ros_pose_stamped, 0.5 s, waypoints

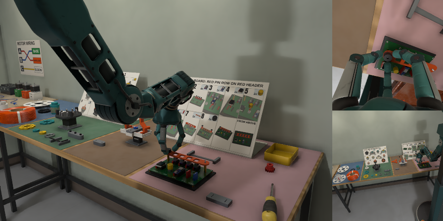R 540 115 63, 1 -1 -100, -9 -100 1, 28, tips 0 -22 152, 20 11 153, -19 11 152. Base. Camera -103 -471 414, 71 66 -24, 67 -74 -2
pose: {position: {x: 0.5403, y: 0.1149, z: 0.0635}, orientation: {x: 0.999, y: -0.046, z: 0.003, w: 0.003}}
gripper: {position: 0.0280}
thumb: {thumb_x: 0.0000, thumb_y: -0.0218, thumb_z: 0.1523}
index: {index_x: 0.0196, index_y: 0.0113, index_z: 0.1526}
middle: {middle_x: -0.0195, middle_y: 0.0113, middle_z: 0.1524}
base: {forward: 0.0000, left: 0.0000, turn_left: 0.000}

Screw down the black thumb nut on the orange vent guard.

pose: {position: {x: 0.5405, y: 0.1135, z: 0.0633}, orientation: {x: 0.911, y: 0.413, z: -0.002, w: 0.004}}
gripper: {position: 0.0256}
thumb: {thumb_x: 0.0000, thumb_y: -0.0215, thumb_z: 0.1521}
index: {index_x: 0.0174, index_y: 0.0097, index_z: 0.1526}
middle: {middle_x: -0.0177, middle_y: 0.0106, middle_z: 0.1524}
base: {forward: 0.0003, left: 0.0000, turn_left: 0.001}
